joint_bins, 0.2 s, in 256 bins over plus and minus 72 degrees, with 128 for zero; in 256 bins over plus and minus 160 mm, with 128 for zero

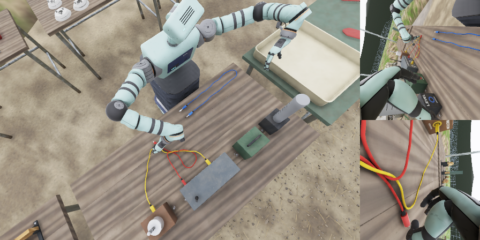R joints 130 79 -129 111 131 -127 154, 446 -416 36, -55 -18 -82, 31 -95 0, 19, tips 13 18 90, 14 62 92, 6 37 62. L joints 87 87 -33 91 154 -103 -29, 548 297 251, 34 0 -94, 0 100 0, 81, tips 13 10 103, 18 -89 104, 3 -90 105. Torso joints 112. Base. Camera 736 -359 944, -33 15 -93, 61 78 -10

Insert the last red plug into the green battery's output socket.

127 128 128 128 127 129 128 59 128 128 128 128 128 128 128 128 128 128 128 128 128 128 128 128 255 128 128 128 128 128 128 128 128 128 128 128 128 128
